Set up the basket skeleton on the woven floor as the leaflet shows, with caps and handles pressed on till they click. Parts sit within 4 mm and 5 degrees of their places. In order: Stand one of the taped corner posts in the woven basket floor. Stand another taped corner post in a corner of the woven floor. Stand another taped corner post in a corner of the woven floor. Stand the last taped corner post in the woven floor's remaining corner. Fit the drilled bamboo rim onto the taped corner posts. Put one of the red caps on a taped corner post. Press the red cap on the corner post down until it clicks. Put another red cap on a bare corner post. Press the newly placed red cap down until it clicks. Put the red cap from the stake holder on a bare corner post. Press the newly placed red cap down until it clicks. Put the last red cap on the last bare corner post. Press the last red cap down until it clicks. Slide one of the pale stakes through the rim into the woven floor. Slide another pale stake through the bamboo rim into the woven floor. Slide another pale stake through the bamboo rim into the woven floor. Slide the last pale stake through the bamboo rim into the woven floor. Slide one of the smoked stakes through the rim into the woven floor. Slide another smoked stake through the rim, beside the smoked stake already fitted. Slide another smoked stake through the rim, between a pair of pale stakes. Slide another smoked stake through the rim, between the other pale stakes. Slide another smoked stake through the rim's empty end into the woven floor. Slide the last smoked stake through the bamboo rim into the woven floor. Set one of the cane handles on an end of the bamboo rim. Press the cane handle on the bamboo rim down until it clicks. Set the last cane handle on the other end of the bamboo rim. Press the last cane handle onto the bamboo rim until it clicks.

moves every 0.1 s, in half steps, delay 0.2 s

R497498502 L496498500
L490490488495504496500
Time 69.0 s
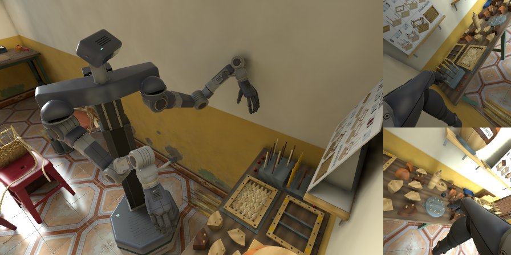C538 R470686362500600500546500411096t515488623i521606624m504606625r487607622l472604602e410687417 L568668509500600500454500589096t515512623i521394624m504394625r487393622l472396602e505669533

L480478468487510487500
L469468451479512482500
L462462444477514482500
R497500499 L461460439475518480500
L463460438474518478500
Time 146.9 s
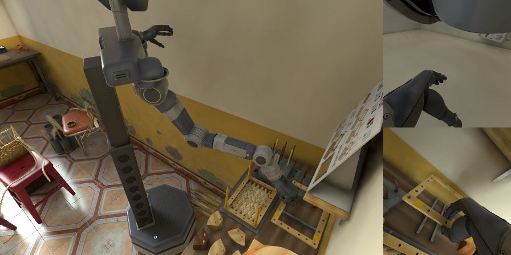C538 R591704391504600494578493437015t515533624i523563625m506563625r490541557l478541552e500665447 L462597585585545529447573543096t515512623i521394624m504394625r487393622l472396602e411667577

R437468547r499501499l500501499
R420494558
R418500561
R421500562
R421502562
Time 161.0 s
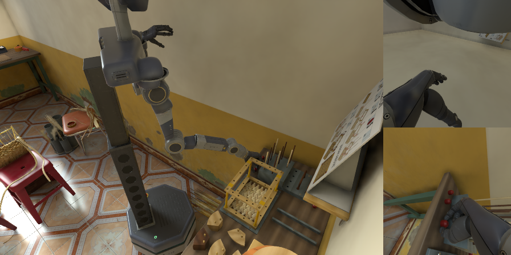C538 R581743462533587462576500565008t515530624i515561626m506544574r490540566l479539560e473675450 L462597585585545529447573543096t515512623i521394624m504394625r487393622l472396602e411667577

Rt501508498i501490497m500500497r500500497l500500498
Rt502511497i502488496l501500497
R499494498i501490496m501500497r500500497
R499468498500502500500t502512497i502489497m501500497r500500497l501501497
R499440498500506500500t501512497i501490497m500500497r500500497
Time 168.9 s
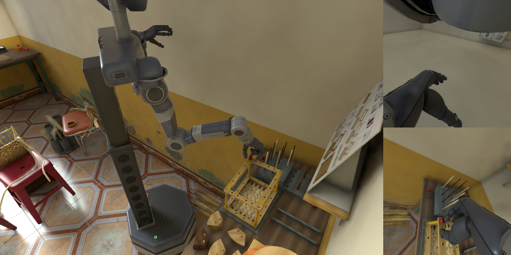C538 R565698445490599496593511535011t515526624i516560623m506544574r490540566l478539559e478674451 L461597585585545529447573542096t515512623i521394624m504394625r487393622l472396602e411667576

Ri497521504
Ri497520503
R491532494i498518502
hold
hold
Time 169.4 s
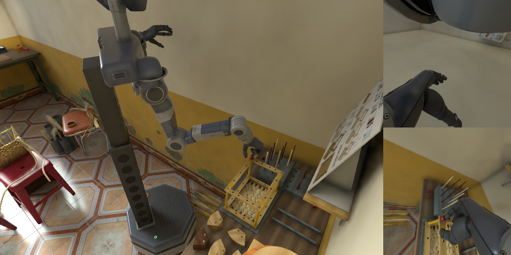C538 R565697445491600496593510535014t515526624i515567625m506544575r490540566l478539559e478674451 L461597585585544529447573542096t515512623i521394624m504394625r487393622l472396602e411667576

R497526495
R497516495
R498508497i499512501
R501498497i499508501
R501482497i499504501
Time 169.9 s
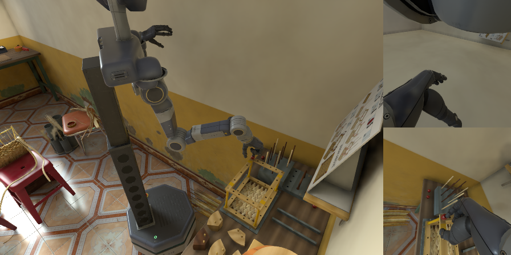C538 R564697445490599496593511535019t515526624i514576626m506544575r490540566l478539559e479674451 L461597585585545529447573543096t515512623i521394624m504394625r487393622l472396602e411667577

R499468498i499500500
R497474499i501489499
R496490498i501488498
Ri501490498
R499498498
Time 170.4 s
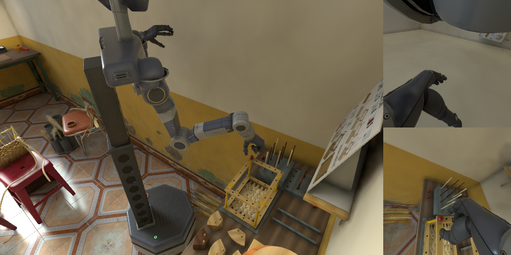C538 R564692445487599495593514535019t515526624i514575627m506544574r490540566l478539559e482673452 L462597585585545529447573543096t515512623i521394624m504394625r487393622l472396602e411666577

hold
Ri500499500
R501500502499498498500t500499500
R511500517497490495500
R522504535494482490500
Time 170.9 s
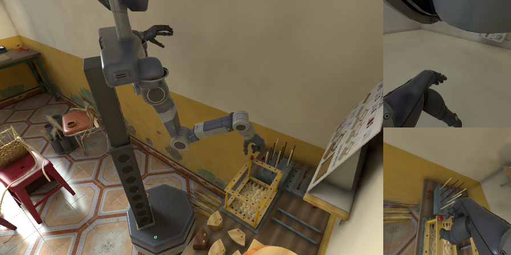C538 R565692446488599494592513536015t515526624i515568625m506544574r490540566l478539559e482673452 L462597585585545529447573543096t515512623i521394624m504394625r487393622l472396602e411666577

R531510545490478485500
R533518548489474483500
R530528547491472482500
R528536544491472482500
R525544539491474482500
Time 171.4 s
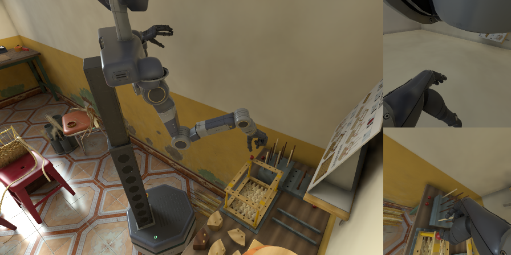C538 R574697458505599484583505556016t514525624i515568625m506544574r490540566l478539559e481673453 L462597585585545529447573542096t515512623i521394624m504394625r487393622l472396602e411666577

R524550537491474482500
R522554535489472483500
R522554535489472483500
R522554535491472482500
R522554535491472482500
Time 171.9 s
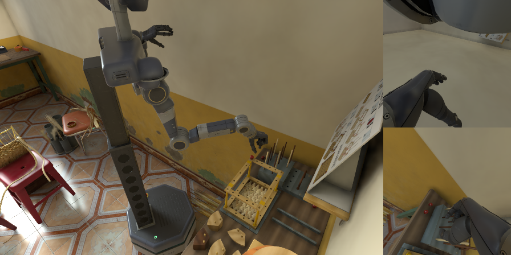C538 R582711468525594478566500576016t514525624i515568625m506544574r490540566l478539559e479673452 L462597585585545529447573542096t515512623i521394624m504394625r487393622l472396602e411666577

R519554530490474480500
R515556524490474480500
R511562517491472482500
R507564512492472484500
R503556505493476485500
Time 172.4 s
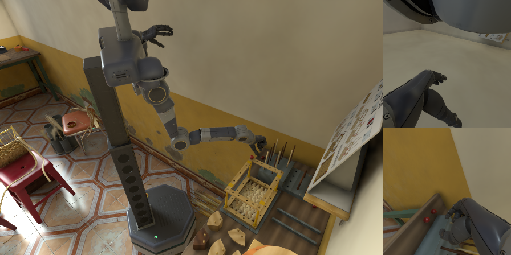C538 R588726476544587478546499589016t514525624i515568625m506544574r490540566l478539559e480673452 L462597585585545529447573542096t515512623i521394624m504394625r487393622l472396602e411666577

R498544501494482487500
R497524499496490493500
R496508498
hold
hold
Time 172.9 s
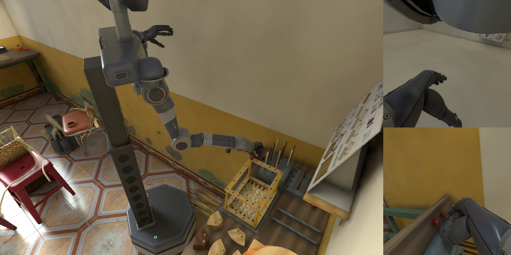C538 R588736477554582481533501594016t514525624i515568625m506544574r490540566l478539559e481673450 L462597585585545529447573542096t515512623i521394624m504394625r487393622l472396602e411666577

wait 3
R502514499502498499500
R504528500
R504532500
R500526500
R497514499
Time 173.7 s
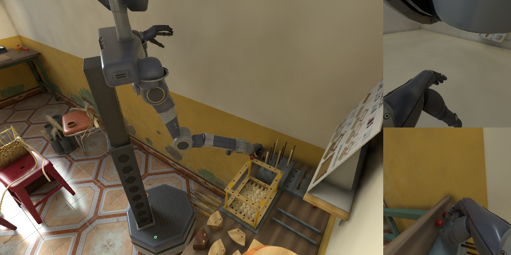C538 R590741477554582482532500595016t514525624i515568625m506544574r490540566l478539559e484672450 L462597585585545529447573542096t515512623i521394624m504394625r487393622l472396602e411667577

R498504497
hold
hold
Rt500504500i500496500
Rt501505500i501490500
Rt500505500i500495500
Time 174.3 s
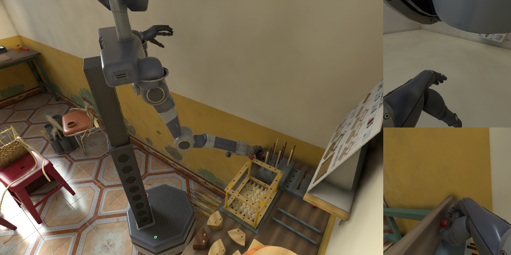C538 R589743477554582482532500595015t515526624i515568625m506544574r490540566l478539559e485672450 L462597585585545529447573543096t515512623i521394624m504394625r487393622l472396602e411667577

Rt500505500i500495500
Rt500504500i500497500
Rt501503499i501495499m500500499
Rt501506498i502491497m500500497r500500498l501500498
Rt501510497i502488496r500500497
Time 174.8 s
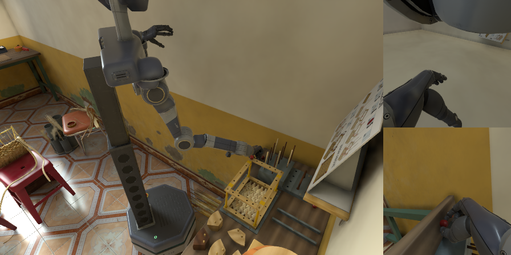C538 R589743477554582482532500595007t515531625i515562626m506544575r490540566l478539559e485672450 L462597585585545529447573543096t515512623i521394624m504394625r487393622l472396602e411667577

R499492498t501511497i501490497m500500497l501501497
R497464495t501512497i501490497m500500497r500500497
R495432489m500500497r500500497l501500498
R491412475m500500497r500500497l500500498
R488402463
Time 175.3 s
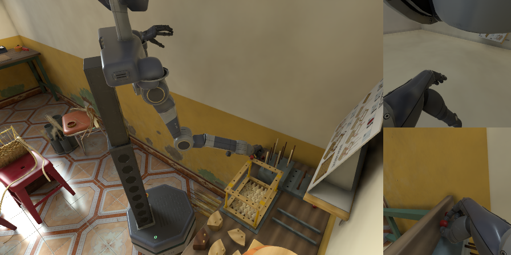C538 R589737476554582482532500595006t515531624i516559625m506544570r490540563l479540556e481673450 L462597585585545529447573543096t515512623i521394624m504394625r487393622l472396602e411667577

R487400456m500500497r500500497l500500498
R488400455500500500500
R488400455m500500497r500501497l500501498
R487400454
R485406446m500500497l500501498
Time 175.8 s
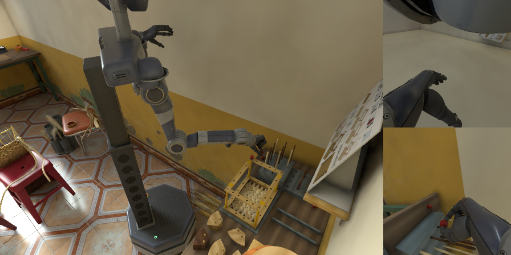C538 R586710466555582482532500595006t515531624i516559625m506544566r490540559l479540553e477674448 L462597585585545529447573543096t515512623i521394624m504394625r487393622l472396602e411667577

R482418434r499501499e515496502
R477446415
R473472401
R469490392m500501499r500501499l500501500
R469496392
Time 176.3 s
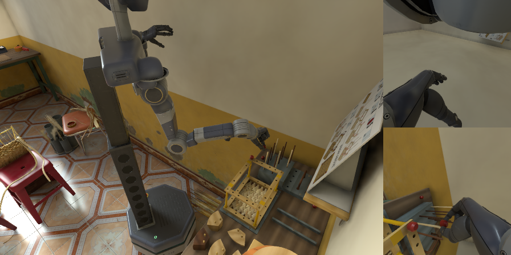C538 R581690448555582482532500595006t515531624i516559625m507544563r490542557l478541551e479674446 L462597585585545529447573543096t515512623i521394624m504394625r487393622l472396602e411667576

R470500393
R469500394
R469500394t501510497i502491497r500501499
R467500393t500506498i501495498m500500501r500501500
R467504393t500505499i500496499m500499502r500500501
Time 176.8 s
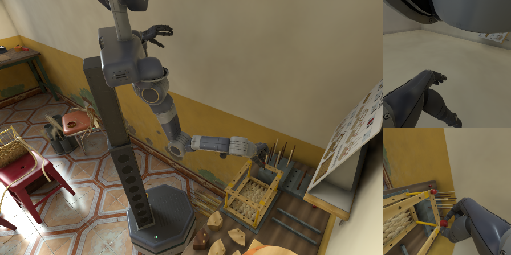C538 R571689415555582482532499595007t515531624i516559625m507545562r490543556l478542551e483673441 L462597585585545529447573543096t515512623i521394624m504394625r487393622l472396602e411667576

R469508394i500495499r500499502l501499501
R470516396t501506499m500499502
R470524401i501493498l501499501
R476532421
R482534445t500507498
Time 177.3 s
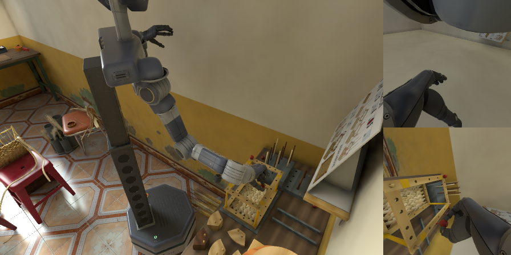C538 R564692389555582482532499595007t515531624i515560626m507544565r490542558l479541552e491668430 L462597585585545529447573543096t515512623i521394624m504394625r487393622l472396602e411667576

R489520471t500508498i501492498
Rt500509497m500501499r500501499l500501499
Rt501509497i502491497m500501498
Rr500501498
R498500501
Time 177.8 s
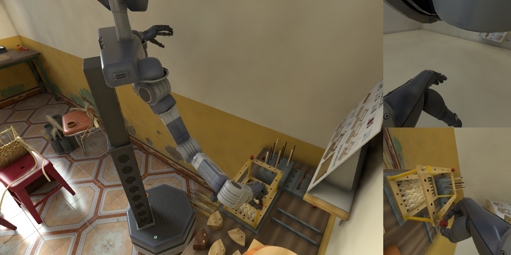C538 R561698379555582482532499595006t515531624i515560626m507545564r490542557l479541552e492667425 L462597585585545529447573543096t515512623i521394624m504394625r487393622l472396602e411667576

Rt501507498i500494498
Rt501505499i500496499m500500501r500500501
R497498499m500499502r500499502l500499501
Rm500499503l500499502
Rr500499502
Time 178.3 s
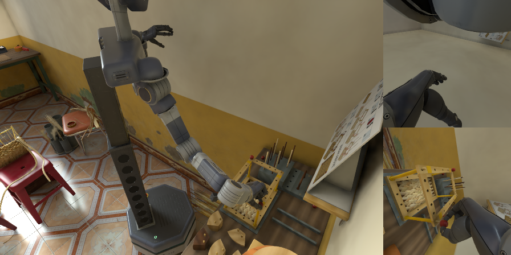C538 R561698379554582482532500595007t515531624i516560626m507544564r490542558l478541552e492667426 L462597585585545529447573543096t515512623i521394624m504394625r487393622l472396602e411667576

hold
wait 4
R499502503
R500502504
R498502504
hold
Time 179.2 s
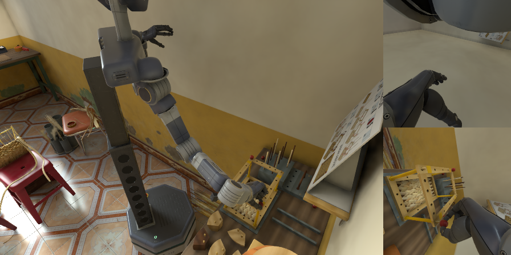C538 R561698379554582482532500595007t515531624i516560626m507544566r490542559l478541553e491667426 L462597585585545529447573543096t515512623i521394624m504394625r487393622l472396602e411667576

hold
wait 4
R498504501
R500510500
R500514500
R497514499
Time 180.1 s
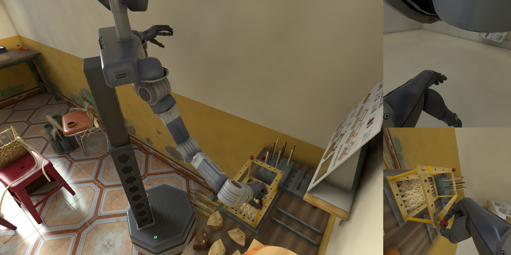C538 R561700380554582482532500595007t515531624i516560626m507544566r490542559l478541553e491667426 L462597585585545529447573543096t515512623i521394624m504394625r487393622l472396602e411667576

hold
R497502499
hold
hold
hold
hold
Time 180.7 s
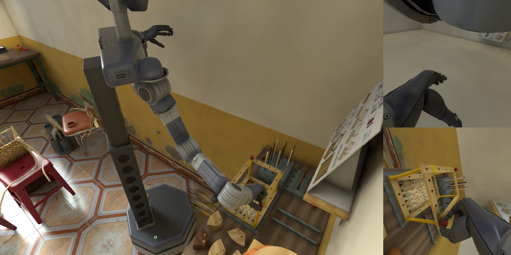C538 R561702379555582482532500595007t515530624i516560626m507544566r490542559l478541553e491668426 L462597585585545529447573543096t515512623i521394624m504394625r487393622l472396602e411667576

hold
Rt500502499i500497499
Rt499500500i500499500
Rt500498500i500502500
Rt500497500i500503500
Rt501496500i500504500
Rt500496500i499506500m500500502r500500502l500500501
Rt500499500m500501503r500498503l501498503
Rm500501504r500498503
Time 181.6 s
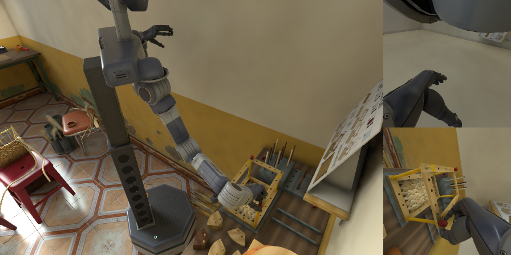C538 R561702379555582482532500595015t515525624i515566626m507544567r490541560l478541554e491668426 L462597585585545529447573543096t515512623i521394624m504394625r487393622l472396602e411667576

Rm499501503r500498503l501499503
Rr500500502
R497488499m500500502r500500502l500500502
R497472499500500504500m500500502r500500502l500500502
R499468498501502513500
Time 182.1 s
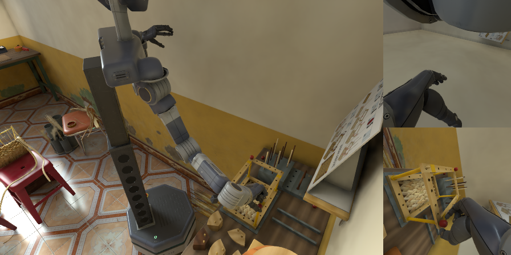C538 R561701379554582482532500595015t515526624i515568626m506545571r490540564l479539557e491668426 L462597585585545529447573543096t515512623i521394624m504394625r487393622l472396602e411667576

R500478493502502522500m500500502r500501502
R501488490504502528500l500500501
R502492489504502533500m500499501
R502492489504502536500m500499501
R501492490504502536500
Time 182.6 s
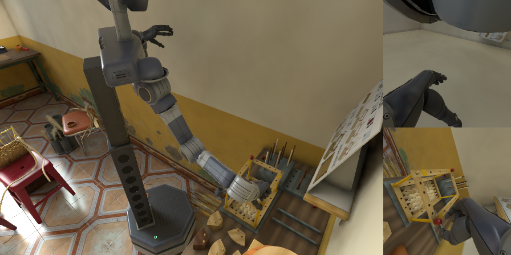C538 R561696378535592483533505594015t515526624i515568626m506545573r490540566l479539559e497662420 L462597585585545529447573543096t515512623i521394624m504394625r487393622l472396602e411667576

R501492490504502536500
R501492490503502534500
R499496491502502529500
R500502493503502524500
R500504496502502515500
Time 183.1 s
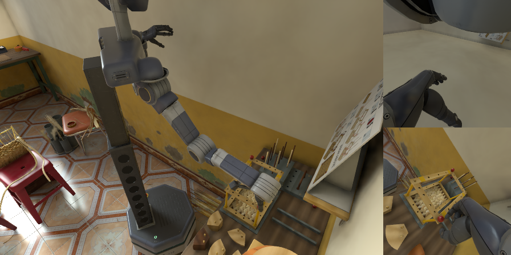C538 R561695375503599486532512594015t515526624i515568626m506544574r490540566l479539560e506652412 L462597585585545529447573543096t515512623i521394624m504394625r487393622l472396602e411667576

hold
R498500501498500501500
R497498502
hold
hold
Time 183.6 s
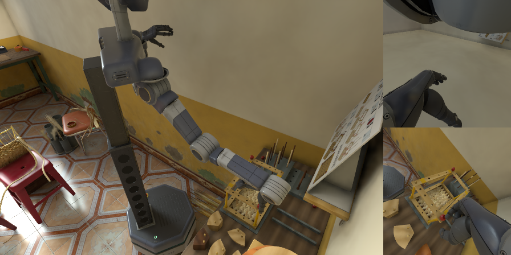C538 R560696374495599487532514594015t515526624i515568626m506544574r490540566l479539560e508649410 L462597585585545529447573543096t515512623i521394624m504394625r487393622l472396602e411667576

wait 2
R497506499502500499500
R494514499
R494516499
R494522499
R496526498i500504501
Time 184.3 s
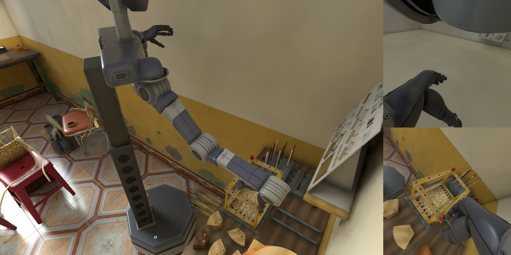C538 R560697374496599488532513594013t515526624i515565625m506544574r490540566l479539560e507649409 L462597585585545529447573543096t515512623i521394624m504394625r487393622l472396602e411666576

R497530495i499507501
R496530493i499509502
R494528494i498512503
Ri498515504
Ri498516504
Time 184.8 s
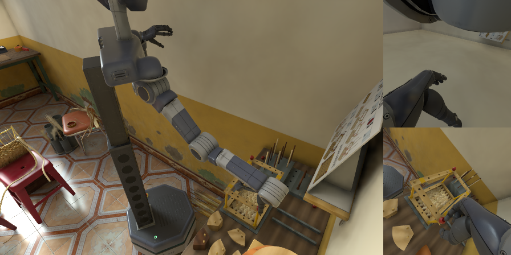C538 R560698374497599488532512594010t515526624i516559622m506544574r490540566l479539560e507649409 L461597585585545529447573542096t515512623i521394624m504394625r487393622l472396602e411667576

Ri498518504
Ri497519505
Ri497520505
Ri497521504
Ri498519503
Ri498518502
hold
